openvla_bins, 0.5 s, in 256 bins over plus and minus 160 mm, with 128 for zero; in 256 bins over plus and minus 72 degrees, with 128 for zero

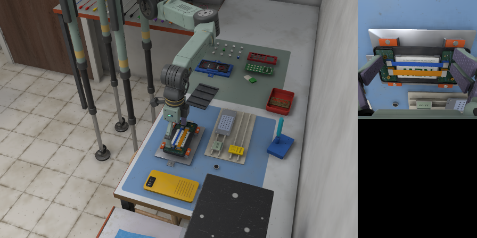R -14 53 1231, 0 75 66, 33 -63 71, 112. Base. Camera 926, -1 -73 -69

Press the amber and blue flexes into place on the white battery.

142 126 120 131 130 128 183 128 128 128
